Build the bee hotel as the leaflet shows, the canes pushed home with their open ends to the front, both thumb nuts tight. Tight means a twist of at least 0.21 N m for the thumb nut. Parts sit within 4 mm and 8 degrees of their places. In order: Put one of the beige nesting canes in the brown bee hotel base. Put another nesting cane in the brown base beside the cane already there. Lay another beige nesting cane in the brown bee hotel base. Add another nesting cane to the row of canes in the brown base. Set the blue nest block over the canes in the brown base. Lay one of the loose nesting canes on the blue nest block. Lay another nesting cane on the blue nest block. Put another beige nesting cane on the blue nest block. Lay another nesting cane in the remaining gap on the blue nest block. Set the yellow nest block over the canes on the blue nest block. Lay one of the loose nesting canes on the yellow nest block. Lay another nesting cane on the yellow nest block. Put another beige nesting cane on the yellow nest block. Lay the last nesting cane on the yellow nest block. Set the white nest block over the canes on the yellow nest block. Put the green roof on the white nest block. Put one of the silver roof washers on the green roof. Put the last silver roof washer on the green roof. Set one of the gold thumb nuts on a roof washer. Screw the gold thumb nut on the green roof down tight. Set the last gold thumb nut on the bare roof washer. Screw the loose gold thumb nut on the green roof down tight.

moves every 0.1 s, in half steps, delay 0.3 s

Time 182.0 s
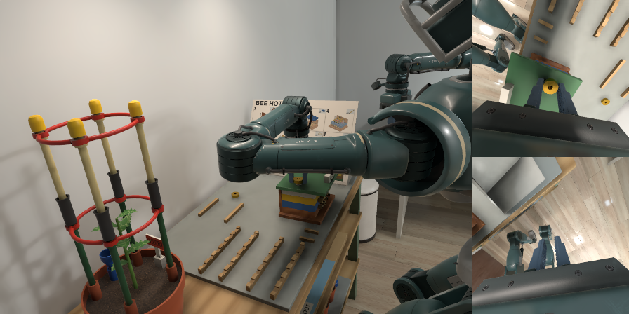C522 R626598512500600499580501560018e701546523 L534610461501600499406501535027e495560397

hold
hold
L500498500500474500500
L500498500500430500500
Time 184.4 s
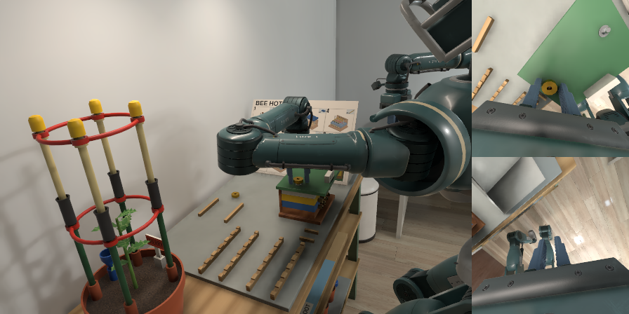C522 R626598512500600499580501560018e701546523 L534611461501600499600499510035e495556397

L500498500500384502500
L500500500498384500500
L500500500500384500500e500492498
L500500500500382500500
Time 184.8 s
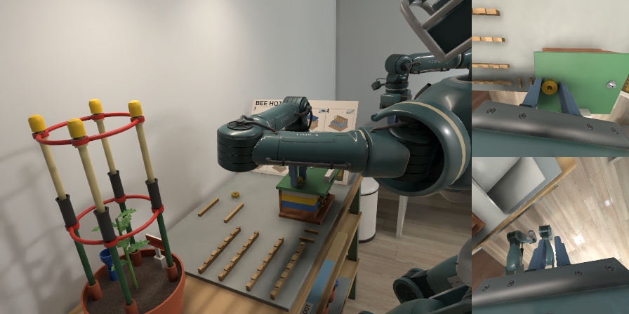C522 R626598512500600499580501560018e701546523 L534610461501600499559500581035e495555397

L500500500500408500500
L500502498498454500500
hold
L500500500
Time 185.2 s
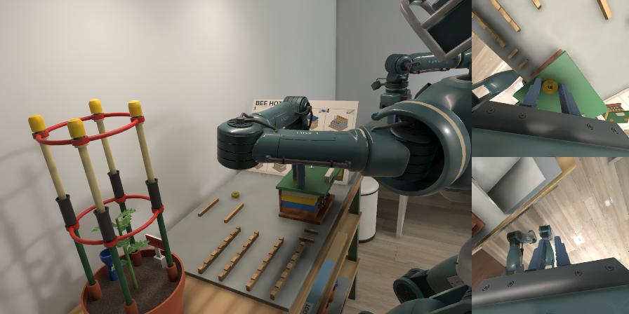C522 R626597512500600499580501560018e701546523 L534610461501600499479501598035e495553397

L500500500500500500500
hold
L500500500
L498500500500500500487
hold
L498500500500526500500
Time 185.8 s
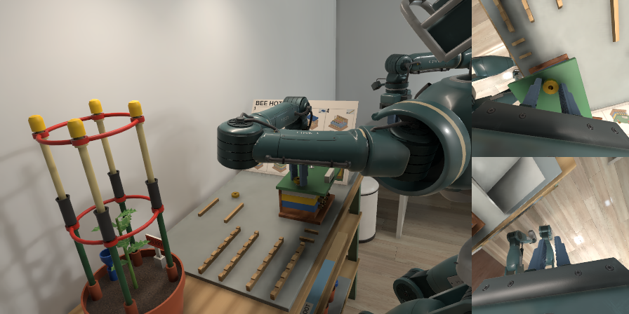C522 R626598512500600499580501560018e701546523 L534611461502600498459502591035e495554397

L498500500500570500500
L498500500502602500500e500500498
L498500500502614500494
L498498500500616498500
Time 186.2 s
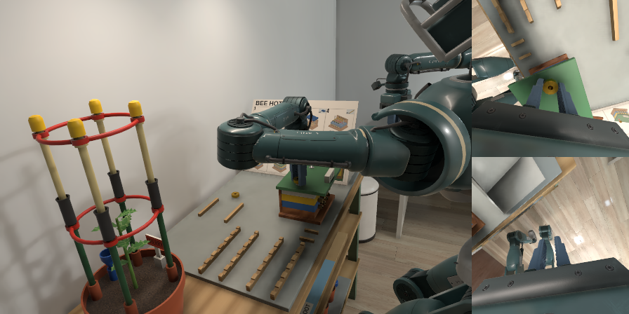C522 R626598512500600499580501560018e701546523 L534611461502600498465502594028e495554397

L498498500500616498500
L500498502502616500500
L500498502502616500500e500498500
L500498502502616498500
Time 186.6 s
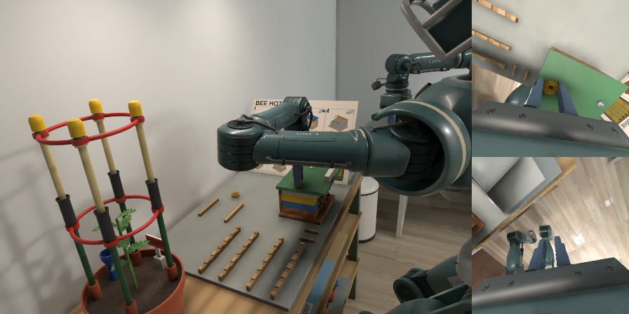C522 R626598512500600499580501560018e701546523 L534611461501600498542501591028e495555397

L500498502502616498500
L500498502502616498500
L500498502502616498500
L500498502500616498500e500498500
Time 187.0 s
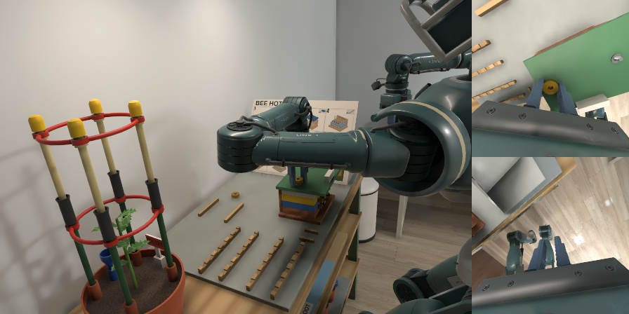C522 R626598512500600499580501560018e701546523 L533611461501600498595500530028e495555397

L502498502500618498500
L502498502500618498500
L502498502502616498500
L502498500502616498500
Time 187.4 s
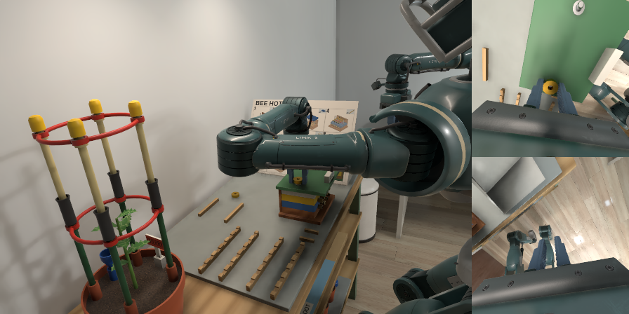C522 R626597512500600499580501560018e701546523 L533611461501600498586498448028e495557397

L502498500500616498500
L502498500500618500500e500500502
L502498500500616498500
L502498500500616498500
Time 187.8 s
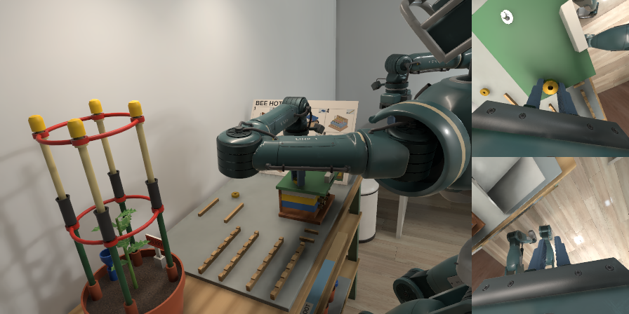C522 R626597512500600499580501560018e701546523 L533611461501600499519499402028e495558397

L502498500500618498500
L502498500502616498500e500500498
L502498500502616498500
L502498500500616498500
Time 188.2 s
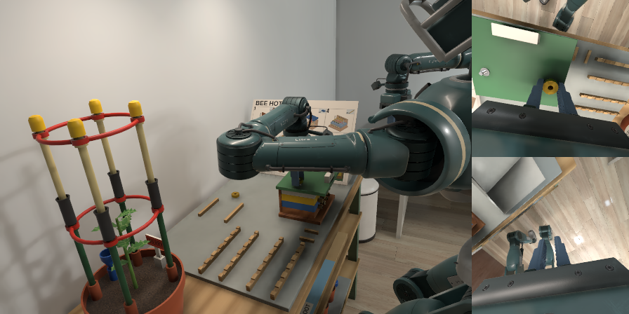C522 R626598512500600499580501560018e701546523 L533611461501600498438499421028e495559397

L500498500500616500500
L500498500500590500500
L500498500500546500500
hold
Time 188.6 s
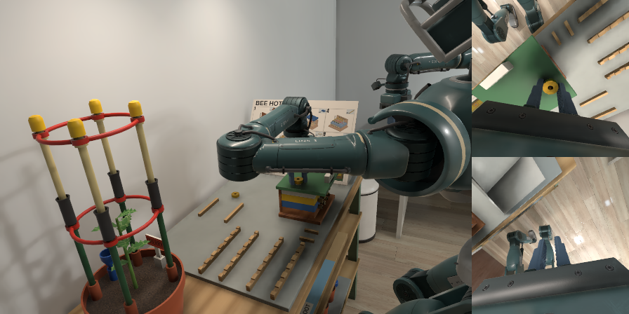C522 R626598512500600499580501560018e701546523 L533611461501600499400501494028e495560397

hold
hold
hold
L500496500
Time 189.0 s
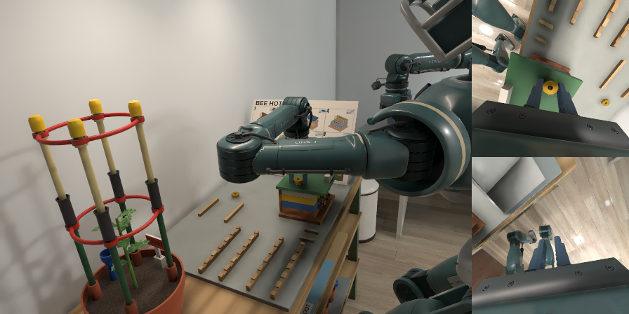C522 R626598512500600499580501560018e701546523 L533611461501600499406501535028e495561398

hold
hold
L500496500500500500510
L500496500500500500507
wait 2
L500500498500474500500e500494498
L500500498500430500500
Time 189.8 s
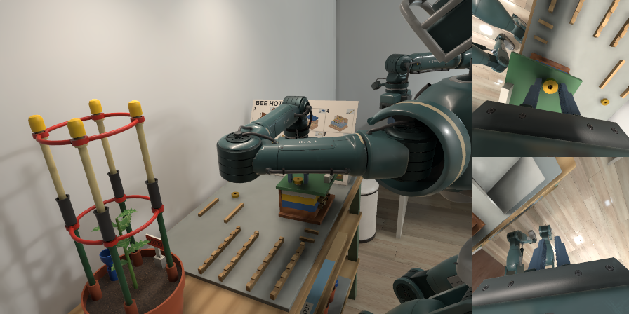C522 R626597512500600499580501560018e701546523 L533610461501600499406501534035e495561398

L500500500500398500500
L500502500500386500500e500494498
L500500500500384500500
L502500500500382500500
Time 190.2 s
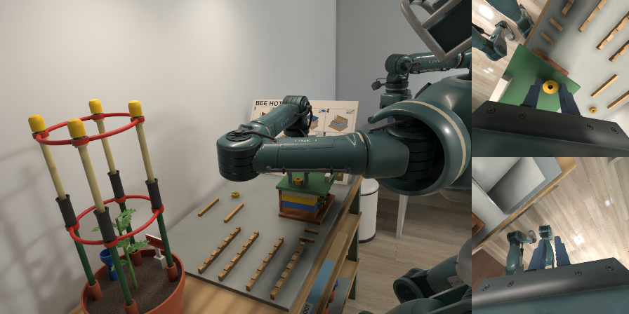C522 R626597512500600499580501560018e701546523 L533610461501600499400501502035e495560397

L500500500500382500500
L500500500498384500500e500492500
L500500500498384500500
L500500500500384500500
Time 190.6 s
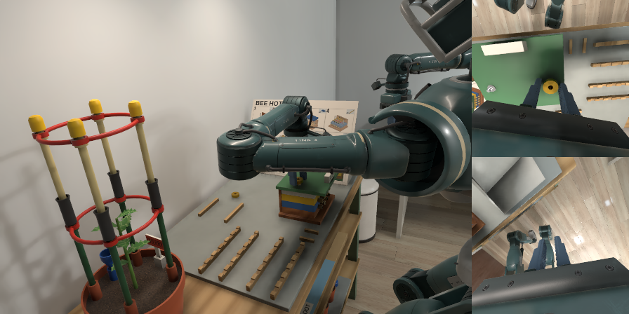C522 R626598512500600499580501560018e701546523 L534610461501600499432500427035e495559397

L500500500500384500500
L500500500500384502500e500488498
L500500500500384502500
L500498500500384500500
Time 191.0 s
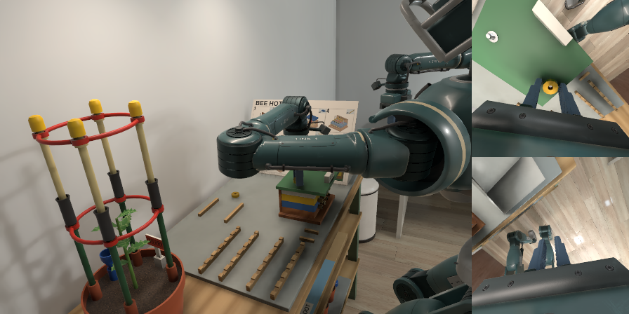C522 R626598512500600499580501560018e701546523 L533610461502600499509499400035e495558397

L500500500500384500500
L500500500500384500500
L500500500498384500500e502492502
L500500500498384500500
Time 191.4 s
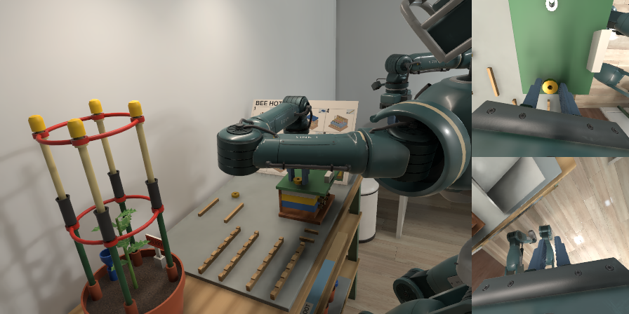C522 R626598512500600499580501560018e701546523 L534610461502600499581498441035e495557397

L500500500500384502500
L500500500500384502500
L500500500500384500500e502490500
L500500500498382500500
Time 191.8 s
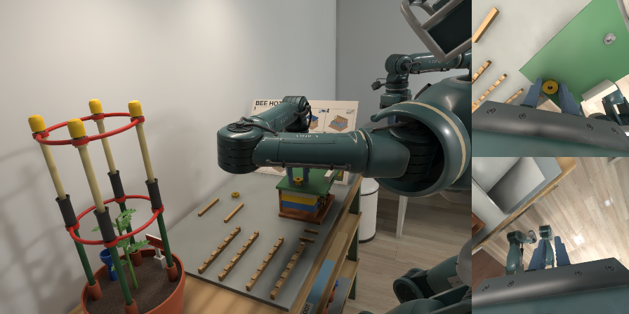C522 R626598512500600499580501560018e701546523 L534610461502600499598499521035e495556397

L500500500498384500500
L500500500500384502500
L500500500500382502500e500492498
L500500498500382500500
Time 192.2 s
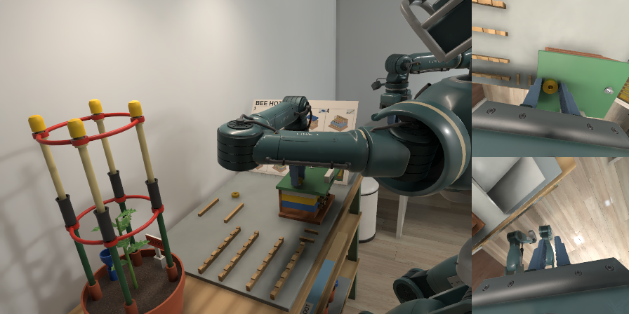C522 R626597512500600499580501560018e701546523 L534610461502600499549501587035e495554397

L500500500500408500500
L500500500498454500500
hold
L500500500500500500500
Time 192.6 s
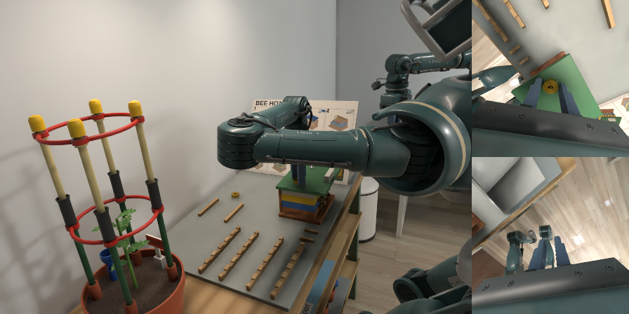C522 R626598512500600499580501560018e701546523 L534610461502600499468501595035e495553397

hold
L500500500500500500487
L500502500
L500502500500524500500
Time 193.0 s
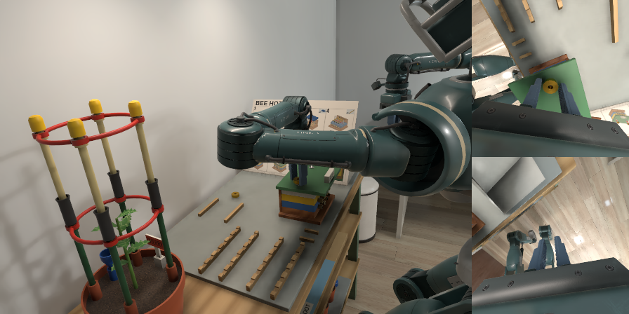C522 R626598512500600499580501560018e701546523 L534610461502600499458502591035e495553397

L500502500500570500500
L500502500500604500500e500504502
L500502500500616500500
L500502500502618498500
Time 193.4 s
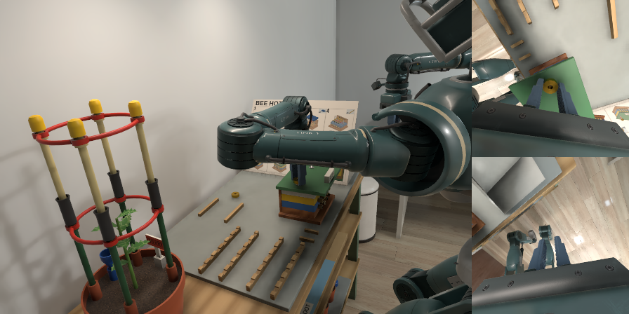C522 R626598512500600499580501560018e701546523 L534610461501600499470502595028e495553397

L500502500502616498500e500502498
L500502500500616498500
L500502500500616498500
L500502500502618498500
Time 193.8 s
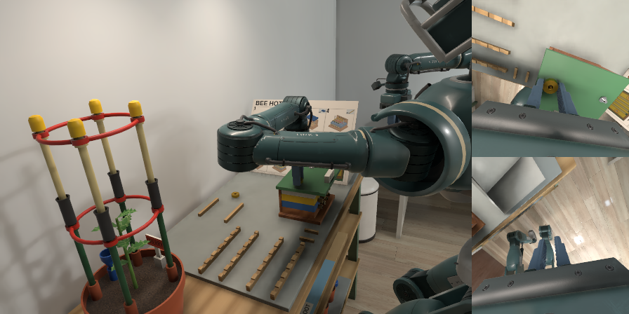C522 R626598512500600499580501560018e701546523 L534610461501600499550501586028e495555397

L500502500502616498500
L500502500500616498500e500502500
L500500502500616498500
L500500502500616498500
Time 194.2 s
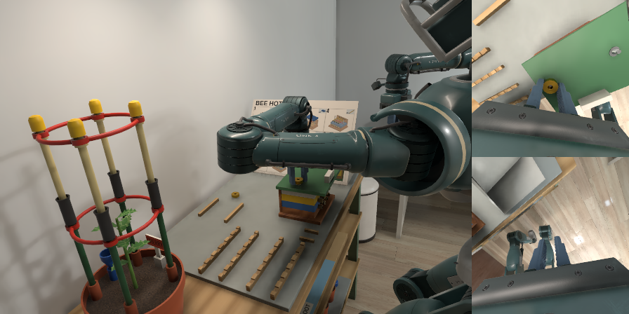C522 R626598512500600499580501560018e701546523 L533610461501600499598499520028e495556397

L500500500500616498500
L502500500500616498500e500500500
L502500500500616498500
L502500500500616498500
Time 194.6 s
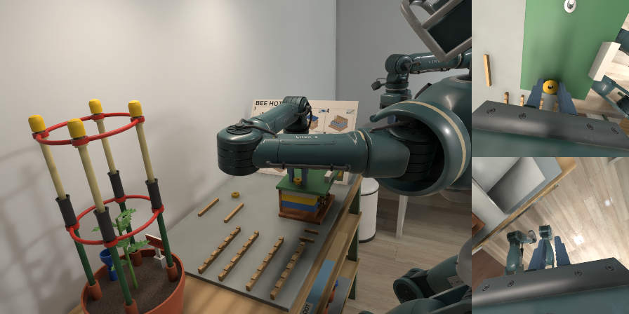C522 R626598512500600499580501560018e701546523 L533610461501600498580498440028e495557397

L502500500500618498500
L502500500500616498500
L502500500502616498500e500500498
L502500500502616498500
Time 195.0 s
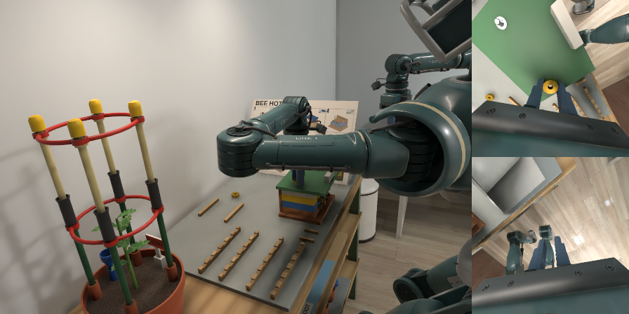C522 R626598512500600499580501560018e701546523 L533610461501600498509498400028e495557397

L502500500500616498500
L502500500500618498500
L502500500500616498500
L500500500502616498500e500502498
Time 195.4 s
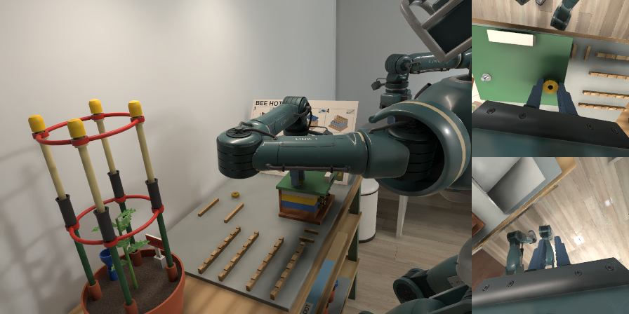C522 R626597512500600499580501560018e701546523 L533611461501600499431500427027e495558397

L500500500500616498500
L500500500500590500500
L500500500500546500500
L500500500500514500500
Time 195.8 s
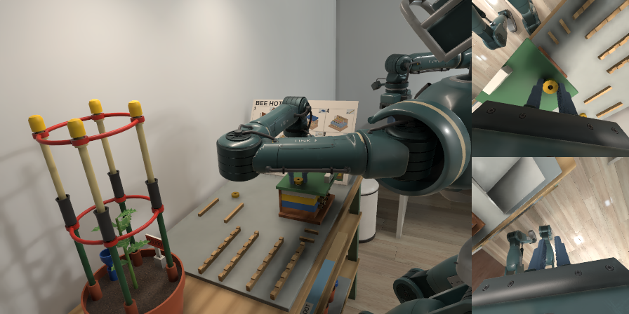C522 R626597512500600499580501560018e701546523 L533611461501600499401502514027e495560397

hold
hold
L500500500500500500510
L500500500500500500508
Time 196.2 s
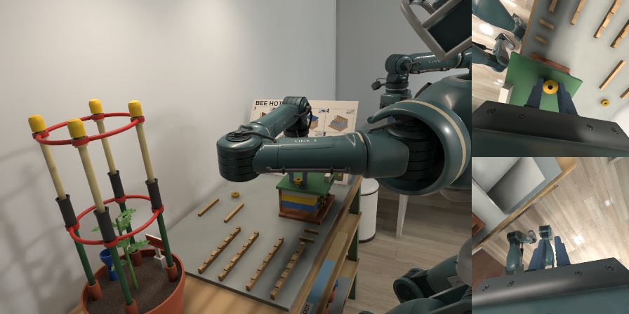C522 R626598512500600499580501560018e701546523 L533611461501600499406502534027e495560397

hold
hold
L500500500500474500500
L500500500500430500500
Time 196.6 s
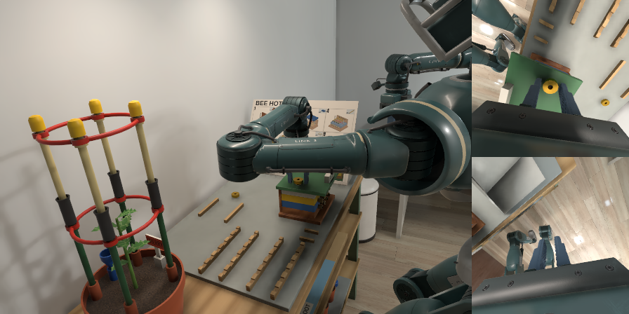C522 R626598512500600499580501560018e701546523 L534611461501600499406502534035e495560397

L500500500500396500500e502492500
L500498500500386500500
L500498500500382500500
L500500500500384500500
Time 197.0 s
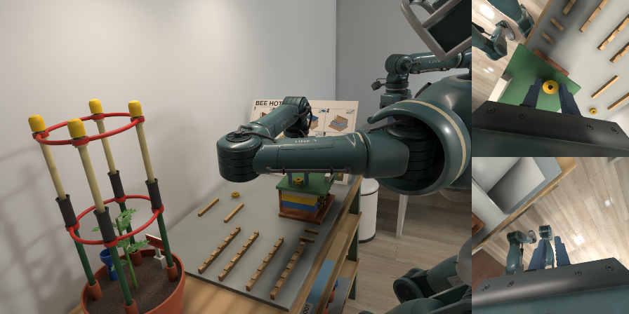C522 R626598512500600499580501560018e701546523 L534611461501600499400501502035e495560397

L500502498498384500500e502492502
L500500500498384500500
L500500500500384502500
L500500500500384502500
